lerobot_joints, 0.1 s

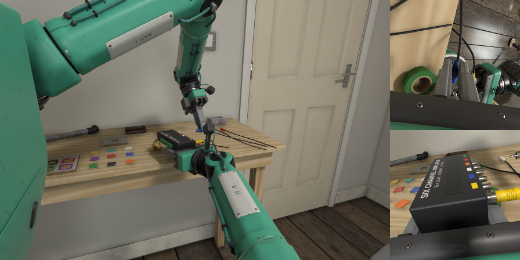R joints 55 -17 -81 66 -52 27 -77, 420 446 47, -26 96 -7, 97 26 -1, 60. L joints 119 5 124 94 69 89 103, 521 494 90, 10 -56 -82, 8 -82 57, 10. Torso joints 519. Camera 246 -203 324, 32 90 -31, 94 -33 0
{"right_j1.pos": 54.8, "right_j2.pos": -16.6, "right_j3.pos": -80.9, "right_j4.pos": 65.5, "right_j5.pos": -51.9, "right_j6.pos": 26.9, "right_j7.pos": -76.9, "right_grip.pos": 54, "left_j1.pos": 118.7, "left_j2.pos": 4.9, "left_j3.pos": 123.7, "left_j4.pos": 93.6, "left_j5.pos": 69.2, "left_j6.pos": 89.4, "left_j7.pos": 103.2, "left_grip.pos": 9, "t1.pos": 518.9}

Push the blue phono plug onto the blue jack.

{"right_j1.pos": 54.7, "right_j2.pos": -16.6, "right_j3.pos": -80.8, "right_j4.pos": 65.5, "right_j5.pos": -51.9, "right_j6.pos": 26.9, "right_j7.pos": -77.0, "right_grip.pos": 45, "left_j1.pos": 120.4, "left_j2.pos": 3.4, "left_j3.pos": 125.3, "left_j4.pos": 99.7, "left_j5.pos": 71.8, "left_j6.pos": 89.1, "left_j7.pos": 107.0, "left_grip.pos": 0, "t1.pos": 518.9}
